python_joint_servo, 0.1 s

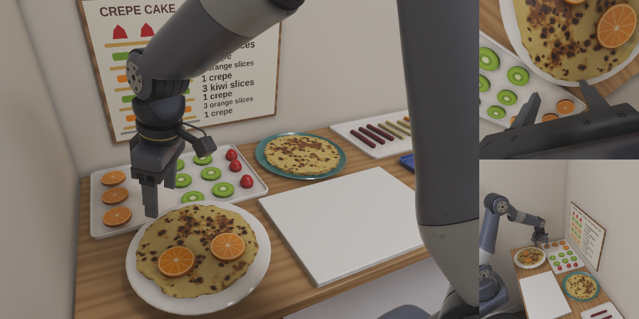R joints -8 35 88 5 50 -33, 527 82 88, 11 8 -99, -62 78 0, 71. Torso joints 507. Base. Camera 107 256 437, 64 -55 -53, -65 -76 -1
arm.servo_j([-0.143, 0.605, 1.545, 0.082, 0.877, -0.574])
arm.gripper.move(0.071)
torso.move(0.507)
base.move(0.000, 0.000, 0.000)

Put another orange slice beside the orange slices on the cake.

arm.servo_j([-0.138, 0.713, 1.379, 0.121, 0.885, -0.582])
